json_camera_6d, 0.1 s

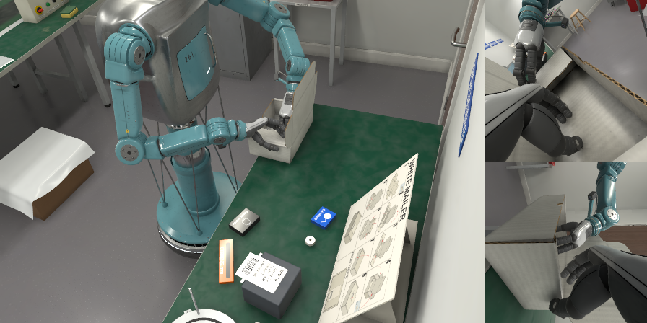R 121 -67 1500, 79 57 23, 48 -81 34, 39, tips 15 20 124, 21 75 126, 4 74 125. L 170 -121 1629, 16 73 66, 38 -67 64, 36, tips 15 -22 124, 21 -73 126, 4 -72 126. Base. Camera 1880, -10 -71 -69
{"right": {"position": [0.121, -0.067, 1.500], "rotation": [-0.375, 0.158, 0.913, 0.484, -0.807, 0.339], "gripper": 0.039, "thumb": [0.015, 0.020, 0.124], "index": [0.021, 0.075, 0.126], "middle": [0.004, 0.074, 0.125]}, "left": {"position": [0.170, -0.121, 1.629], "rotation": [-0.911, -0.147, 0.385, 0.379, -0.666, 0.643], "gripper": 0.036, "thumb": [0.015, -0.022, 0.124], "index": [0.021, -0.073, 0.126], "middle": [0.004, -0.072, 0.126]}, "base": [0.000, 0.000, 0.000]}

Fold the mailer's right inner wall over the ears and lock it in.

{"right": {"position": [0.125, -0.060, 1.507], "rotation": [-0.465, 0.270, 0.843, 0.459, -0.740, 0.491], "gripper": 0.038, "thumb": [0.016, 0.020, 0.124], "index": [0.021, 0.072, 0.126], "middle": [0.004, 0.074, 0.125]}, "left": {"position": [0.170, -0.116, 1.637], "rotation": [-0.910, -0.148, 0.386, 0.379, -0.675, 0.633], "gripper": 0.035, "thumb": [0.015, -0.023, 0.124], "index": [0.021, -0.075, 0.126], "middle": [0.004, -0.072, 0.126]}, "base": [0.000, 0.000, 0.000]}
